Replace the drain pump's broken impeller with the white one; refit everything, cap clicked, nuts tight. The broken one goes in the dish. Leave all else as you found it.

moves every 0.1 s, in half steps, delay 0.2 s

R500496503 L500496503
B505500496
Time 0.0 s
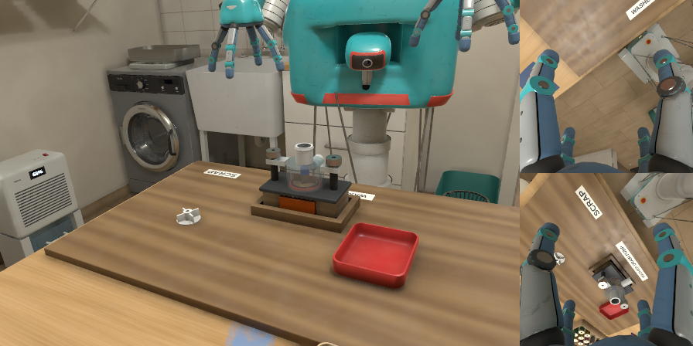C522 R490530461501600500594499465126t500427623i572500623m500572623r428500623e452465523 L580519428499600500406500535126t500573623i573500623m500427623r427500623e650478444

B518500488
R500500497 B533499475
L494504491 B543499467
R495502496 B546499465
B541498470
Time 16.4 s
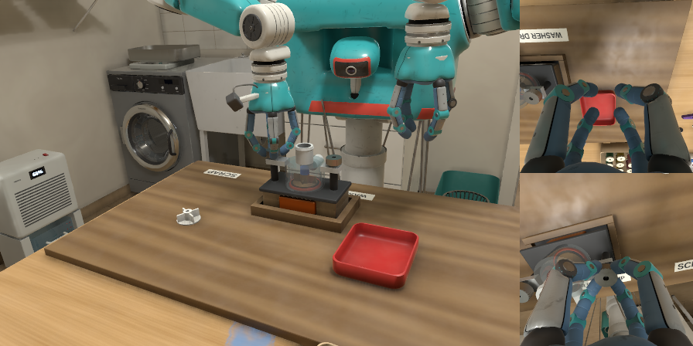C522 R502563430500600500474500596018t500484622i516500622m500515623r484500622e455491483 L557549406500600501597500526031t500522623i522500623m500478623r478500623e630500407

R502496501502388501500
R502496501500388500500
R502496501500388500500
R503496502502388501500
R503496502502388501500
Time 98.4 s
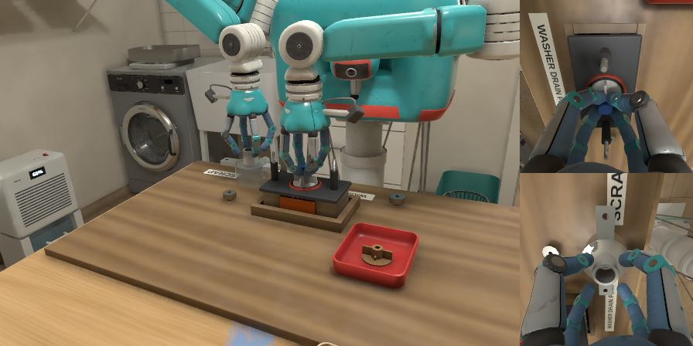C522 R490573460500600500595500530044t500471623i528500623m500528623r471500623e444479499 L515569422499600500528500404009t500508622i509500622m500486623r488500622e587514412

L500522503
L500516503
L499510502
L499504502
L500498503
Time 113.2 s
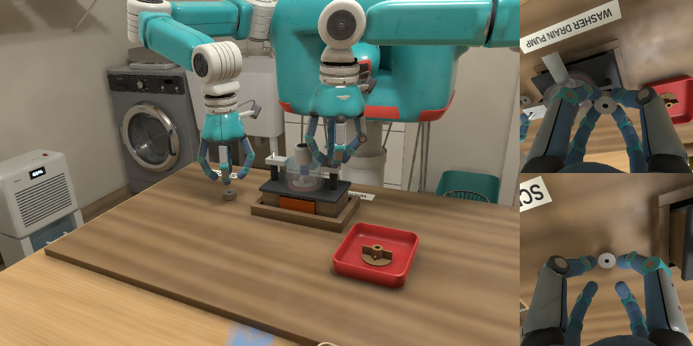C522 R479578439500600500502500400036t500476623i525500623m500525623r475500623e437507497 L526562416494600503600506502021t500516623i518500623m500482623r483500622e601512407

L502482501502402497500t500503500
L500486503505394496500i502500500m500499500
L500492503505392496500t500502500i501500500r499500500
L502496501505390496500m500499500r498500500
L502496501505390496500t500502500i501500500
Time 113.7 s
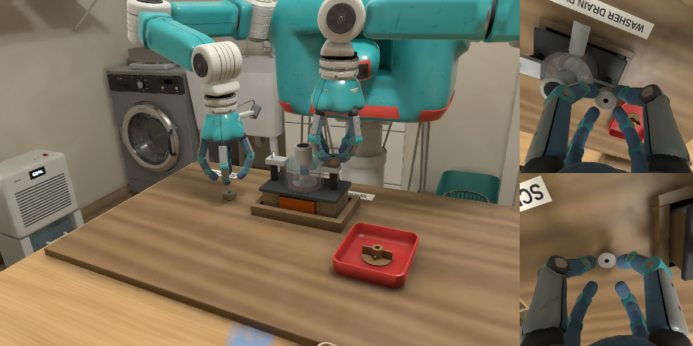C522 R479578439500600500502500400036t500476623i525500623m500525623r475500623e437507497 L526559416494600503567501574028t500520623i521500623m500479623r480500623e601511407

L502496501505390496500
L502496501505390496500
L500498503505390496500
L500498503504390495500
L500496503504390495500
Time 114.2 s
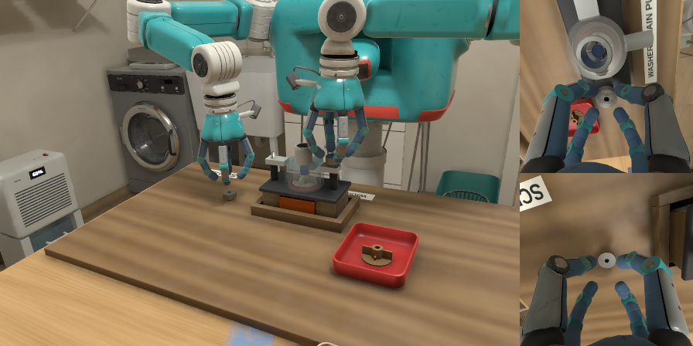C522 R479578439500600500502500400036t500476623i525500623m500525623r475500623e437507497 L526559416494600503471495596031t500523623i522500623m500478623r478500623e601510407

L502496501505390496500
L502496501504392498500
L500496500504390498500
L499496502505390496500
L500496503505390496500
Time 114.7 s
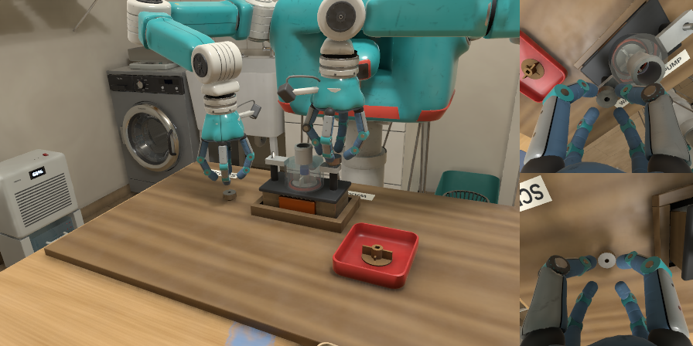C522 R479578439500600500502500400036t500476623i525500623m500525623r475500623e437507497 L526559416495600503403494524031t500523623i522500623m500478623r478500623e601509407

L500496503505390496500
L502496501505390496500
L502498501505390496500
L502498501505390496500e500490500
Re501492498 L502496501505390496500
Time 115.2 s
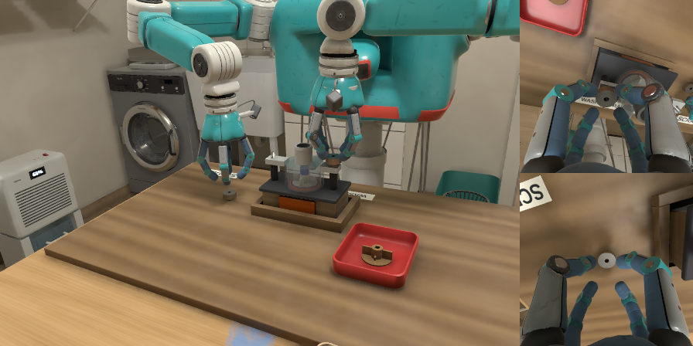C522 R479578439500600500502500400036t500476623i525500623m500525623r475500623e437507497 L526559416495600503430498429031t500523623i522500623m500478623r478500623e601509407

L502496501505390496500
L500502503505390496500
L500510503505394496500
L499510502504412495500
L502508501502438497500
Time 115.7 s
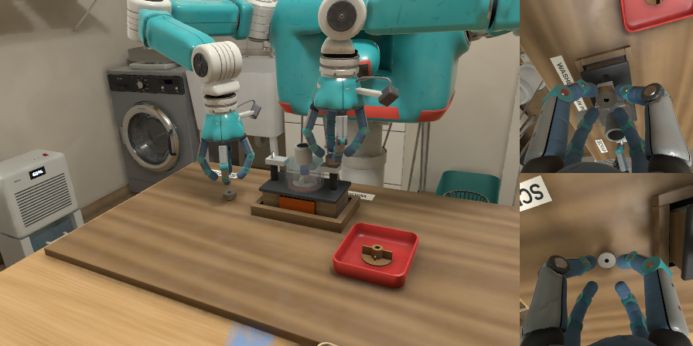C522 R479578439500600500502500400036t500476623i525500623m500525623r475500623e437506496 L526559416494600503524505403031t500523623i522500623m500478623r478500623e601507407

L502502501501466498500
hold
hold
L500498503t500497500i497500500m500504500r503500500
L499498504499502502500t500496500i496500500r504500500
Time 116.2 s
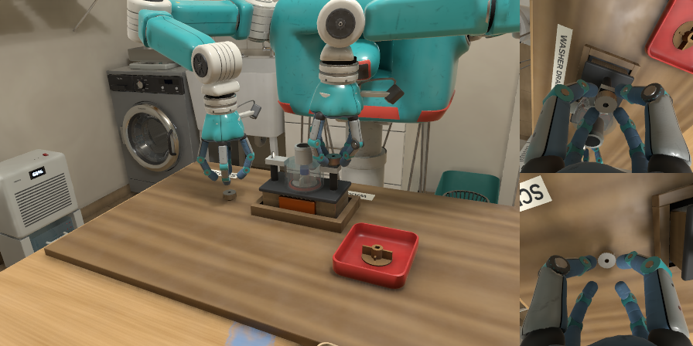C522 R479578439500600500502500400036t500476623i525500623m500525623r475500623e437506496 L526561416495600503560506420031t500523623i522500623m500478623r478500623e601507408

Lm500505500
Lt500496500i496500500m500505500r504500500
Lt500496500i496500500m500505500r504500500
L502498501499506502500t500498500i496500500m500505500r504500500
L502498501499526502500t500499500i499500500m500502499r501500500
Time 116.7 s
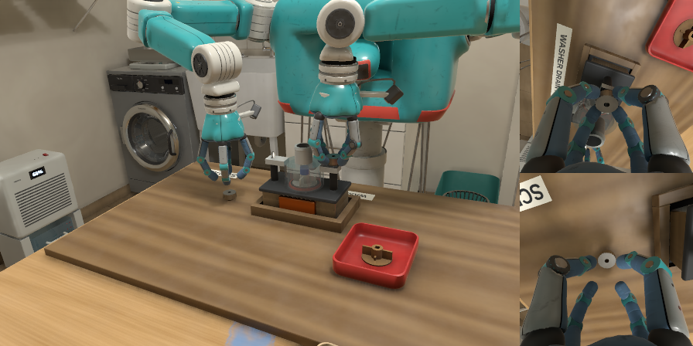C522 R479578439500600500502500400036t500476623i525500623m500525623r475500623e437506496 L526561416495600503559506419022t500518623i518500623m500483623r482500623e601507408

L502498501499550502500t500493497i491500496m500511495r509500496
L500498500496580502500t500487493i482500490m500519489r518500490
L500498500495606504500t500483490i477500485m500525484r524500485
L502498501495618504500t500484491i477500486m500524485r522500486
L500496503494618505500i478500487r522500487
